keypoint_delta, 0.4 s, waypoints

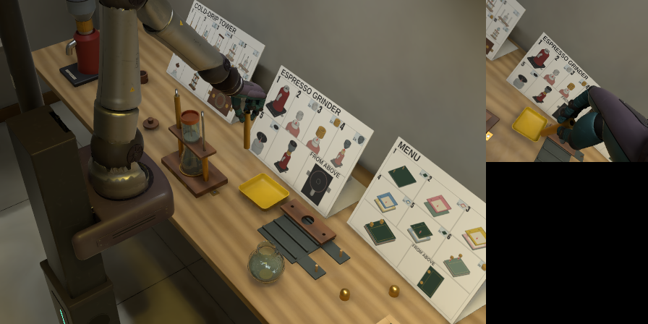R 8 1037 1388, 2 100 -1, 75 0 66, 6, tips 16 33 124, 24 51 125, 6 58 125, -10 42 56, -22 42 51. Base. Camera 1377, 0 65 76, 100 0 0

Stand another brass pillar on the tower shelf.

R373437599506499499492499495t499510497i499497499m500492497r500500500l501499501 B500500500
